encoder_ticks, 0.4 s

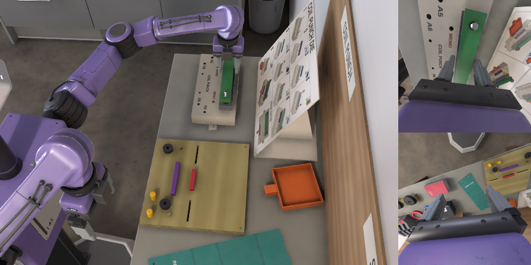R joints 159 29 71 89 97 138 -172, 346 -101 354, 0 1 -100, 1 100 1, 94. L joints 119 76 70 68 -42 -126 -48, 481 597 83, 0 0 -100, 99 11 0, 45. Torso joints 726. Base. Camera 677 -423 1148, -18 56 -81, 97 23 -6
3852,2380,2854,3064,3146,3617,90,94,3405,2909,2850,2824,1566,617,1504,45,726,0,0,2048

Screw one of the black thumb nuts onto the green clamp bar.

3852,2380,2854,3064,3146,3617,91,94,3422,2907,2850,2826,1582,589,1525,45,726,0,0,2048
